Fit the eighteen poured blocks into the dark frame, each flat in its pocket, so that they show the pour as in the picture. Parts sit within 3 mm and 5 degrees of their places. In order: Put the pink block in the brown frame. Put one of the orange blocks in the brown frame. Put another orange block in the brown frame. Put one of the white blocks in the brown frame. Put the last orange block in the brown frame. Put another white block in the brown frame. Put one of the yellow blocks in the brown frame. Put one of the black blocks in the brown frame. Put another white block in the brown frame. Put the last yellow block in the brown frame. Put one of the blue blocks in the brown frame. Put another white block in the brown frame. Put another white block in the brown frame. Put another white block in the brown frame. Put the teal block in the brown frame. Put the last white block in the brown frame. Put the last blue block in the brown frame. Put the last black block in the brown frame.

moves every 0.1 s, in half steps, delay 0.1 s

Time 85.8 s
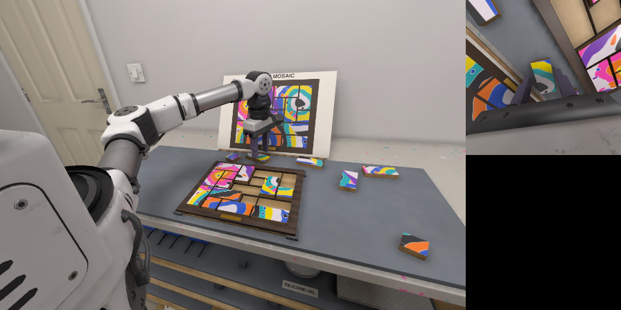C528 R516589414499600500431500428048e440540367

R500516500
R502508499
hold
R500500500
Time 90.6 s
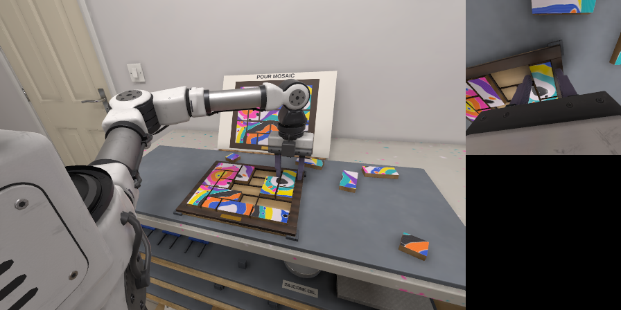C528 R533589381500600500594500465048e444531366

R511468512500502500540
R524478522500506500540
R545488544500514500536
R564496559500520500500
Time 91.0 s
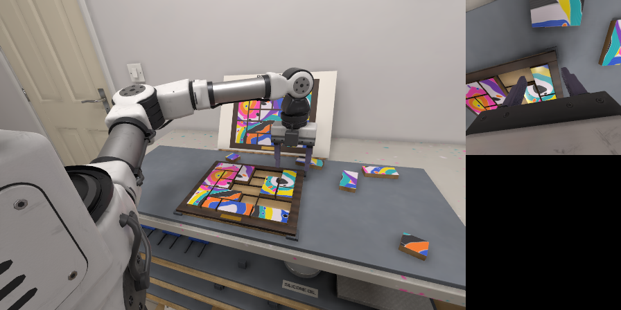C528 R537583384500600500592500461077e447529366

R573504568500522500500
R571512565500520500500
R551518549500516500500
R533518531502510499500
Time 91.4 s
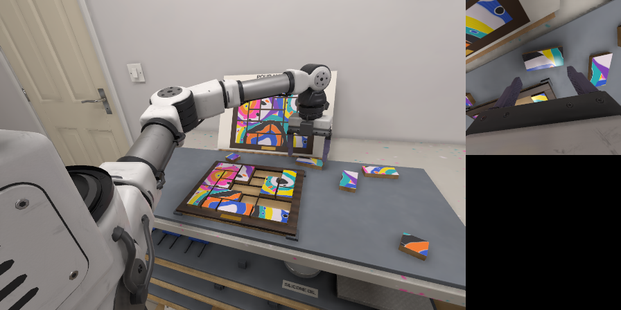C528 R552584398499600499585500448091e465532368

R515512516
hold
hold
hold
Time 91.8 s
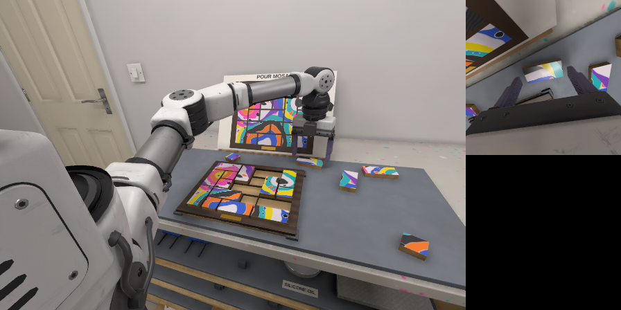C528 R555586401500600499584500445091e471534367

R500512500
R500522500
R500524500
R500516500
